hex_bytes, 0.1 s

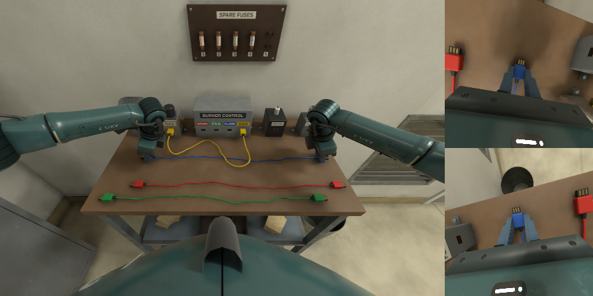R 350 458 405, 37 92 8, 0 9 -100, 21. L -264 456 409, -36 93 8, 0 -8 100, 21. Base. Head 0 46. Camera 474, 0 72 70, 100 0 0

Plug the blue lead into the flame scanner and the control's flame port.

8058007E2800800800FFF8038007E7800800800FFF800800800800800
